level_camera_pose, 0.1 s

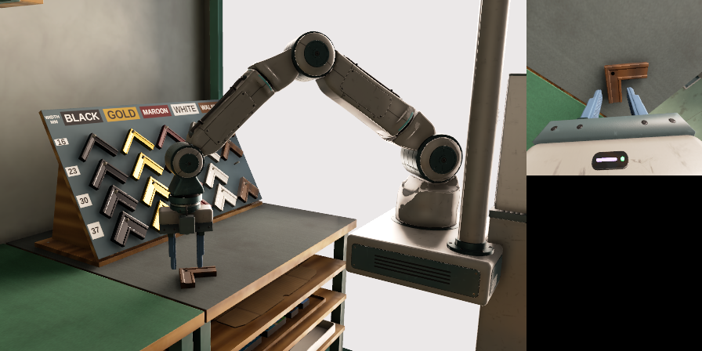R -160 403 1024, 0 100 0, 98 0 22, 45. Camera 449, 0 20 98, 100 -1 0
R460601506500600500598500522045

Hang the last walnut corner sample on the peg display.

R460604506
